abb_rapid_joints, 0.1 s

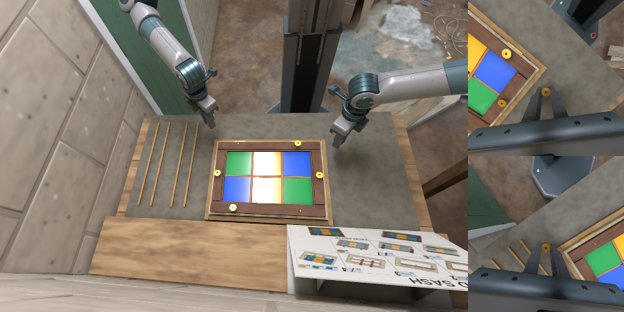R joints -4 61 -29 121 47 -80 84, 348 -408 96, 0 0 -100, 67 74 0, 22. L joints 65 24 -109 109 -123 72 -36, 433 65 96, 0 0 -100, -75 66 0, 21. Torso joints 922. Base. Camera 880 -162 881, -44 -15 -89, -8 99 -13
T_ROB_R: MoveAbsJ [-4.1,60.7,-29.0,121.0,47.1,-80.4,83.7], vmax, fine, tool0;
T_ROB_R: g_MoveTo 22.5;
T_ROB_L: MoveAbsJ [64.6,23.7,-109.1,109.4,-123.4,72.2,-36.4], vmax, fine, tool0;
T_ROB_L: g_MoveTo 21.4;
Set_torso [922.5];
Set_base [0.0,0.0,0.0];

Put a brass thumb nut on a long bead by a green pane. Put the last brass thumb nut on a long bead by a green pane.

T_ROB_R: MoveAbsJ [6.9,55.5,-36.9,121.0,46.5,-86.9,67.8], vmax, fine, tool0;
T_ROB_R: g_MoveTo 0.0;
T_ROB_L: MoveAbsJ [63.6,20.0,-102.4,100.2,-119.4,74.7,-22.1], vmax, fine, tool0;
T_ROB_L: g_MoveTo 0.4;
Set_base [0.1,0.0,0.0];
